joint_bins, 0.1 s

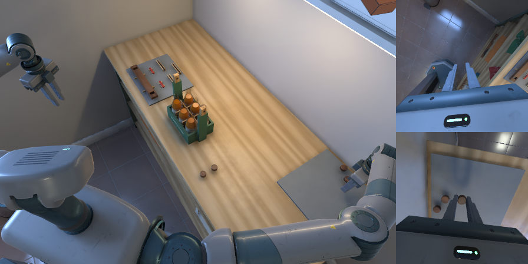R joints 99 66 -118 53 -75 77 -69, 583 -743 72, 0 0 -100, -80 60 -1, 26. L joints 100 80 -79 117 -78 108 -51, 444 479 259, 0 0 -100, 100 0 0, 24. Torso joints 729. Base. Camera 12 -298 1034, 52 19 -83, 35 -94 0

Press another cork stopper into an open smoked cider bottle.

136 130 128 142 125 133 140 32 128 128 128 128 128 128 128 47 128 128 128 128
